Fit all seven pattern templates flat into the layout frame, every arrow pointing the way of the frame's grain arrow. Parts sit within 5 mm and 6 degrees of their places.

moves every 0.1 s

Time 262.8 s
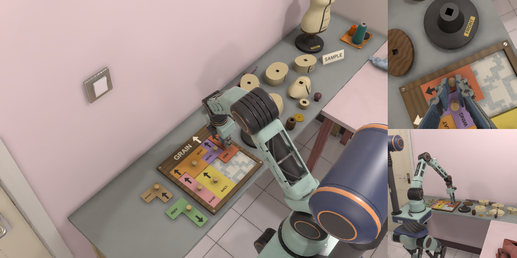C551 R533810483521597516563499422016e537682410

hold
hold
hold
hold
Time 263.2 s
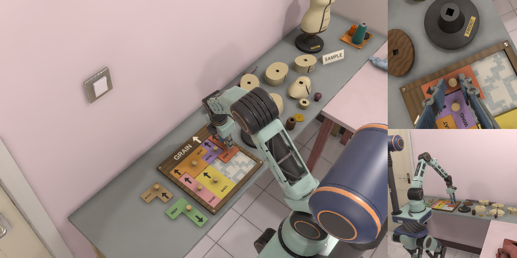C551 R533810483520597516563500422031e537682410

R497491497
R492481494
R482477487
R472478479500499500511
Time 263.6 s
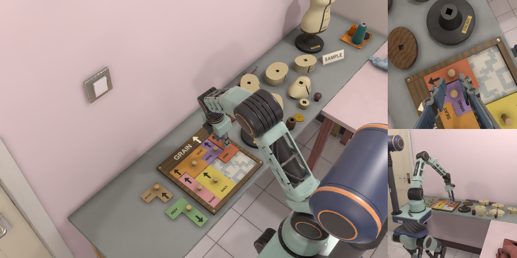C551 R527803479520597516563500422031e539679406

R464482473499495500500
R459487469498490501500
R457493468496485503500
R456496467495481504500
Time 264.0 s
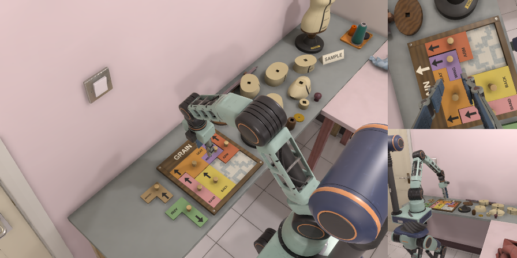C551 R509798466515598516576499434042e539676397

R456498468494479504500
R457499468494478504500
R457500468494478504500
R456501467494478504500
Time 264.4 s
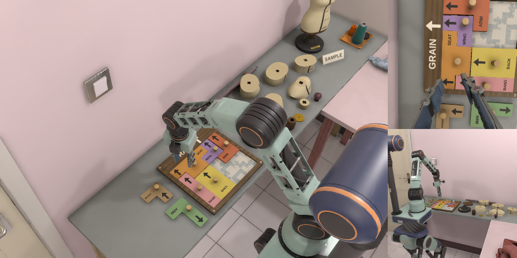C551 R490797452505599511593499463042e539675395

R456504467493479503500
R457506469493479502500
R463509474494482501500
R470511478495486501500
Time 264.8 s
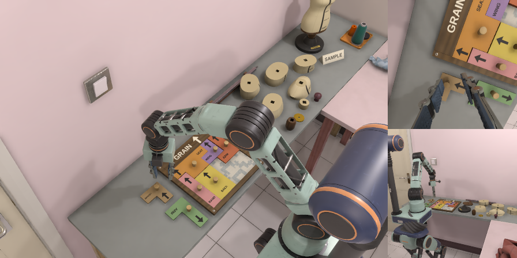C551 R473801439502600502600499491042e533680397

R480513485497490501500
R490512493498494501500
R496507497
hold
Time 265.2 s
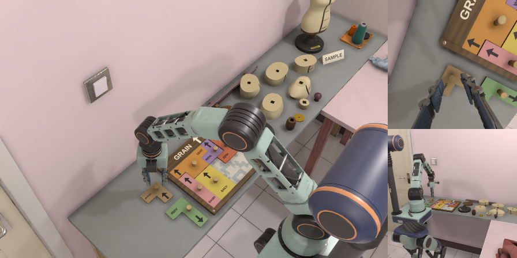C551 R469805436501600500600499499042e529683398

hold
hold
R500512501
R500523500501501500492
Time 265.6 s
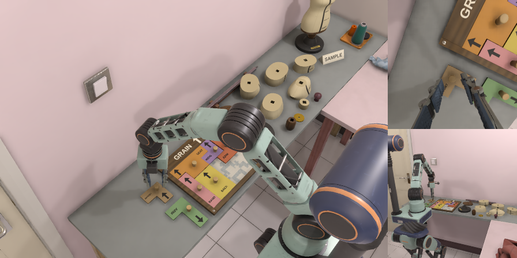C551 R469808436501600500600499498042e529684399

R500522500
R500513500500500500485
R500506500
R499503500500500501473
